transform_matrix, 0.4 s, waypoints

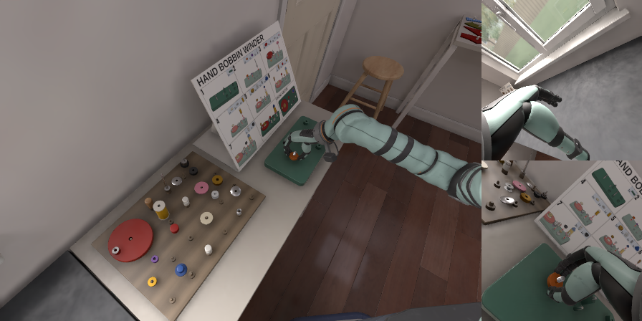R 187 -580 44, 2 0 -100, 78 -63 2, 23, tips 13 21 104, 20 56 105, 5 57 105. L 537 159 318, 0 0 -100, -100 0 0, 81, tips 13 10 103, 18 -89 104, 3 -90 105. Base. Camera 402 -136 612, -7 -60 -79, -100 8 3
right matrix: 0.628 0.778 0.018 0.187 0.778 -0.628 -0.002 -0.580 0.010 0.016 -1.000 0.044; gripper: 0.023; thumb: 0.013 0.021 0.104; index: 0.020 0.056 0.105; middle: 0.005 0.057 0.105
left matrix: 0.001 -1.000 -0.003 0.537 -1.000 -0.001 0.002 0.159 -0.002 0.003 -1.000 0.318; gripper: 0.081; thumb: 0.013 0.010 0.103; index: 0.018 -0.089 0.104; middle: 0.003 -0.090 0.105
base: 0.000 0.000 0.000

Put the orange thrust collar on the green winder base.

right matrix: 0.629 0.777 0.019 0.187 0.777 -0.629 -0.003 -0.581 0.009 0.017 -1.000 0.031; gripper: 0.008; thumb: 0.013 0.027 0.103; index: 0.020 0.054 0.105; middle: 0.005 0.054 0.104
left matrix: 0.001 -1.000 -0.002 0.537 -1.000 -0.001 0.001 0.159 -0.001 0.002 -1.000 0.318
